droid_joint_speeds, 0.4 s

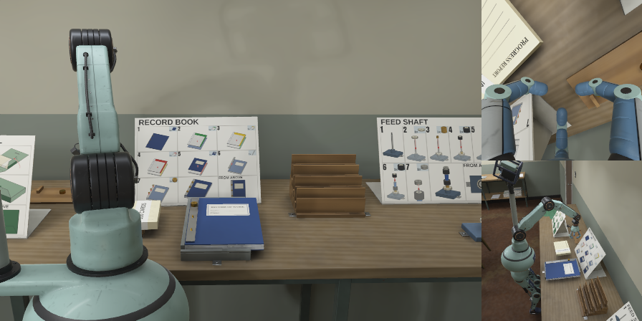R joints -15 42 83 -2 54 -7, 541 143 93, -6 -3 -100, 92 39 -7, 46, tips 0 -32 133, 27 15 132, -26 15 132. Torso joints 313. Base. Camera -915 -233 683, 94 -5 -34, -5 -100 1

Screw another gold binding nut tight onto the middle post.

[-0.26, 0.48, -0.83, -0.01, 0.29, -0.35, 0.68, 0.000, 0.000, 0.000, 0.000, 0.000, 0.000, 0.000, 0.000, 0.000, 0.000, 0.000, 0.000, 0.000]
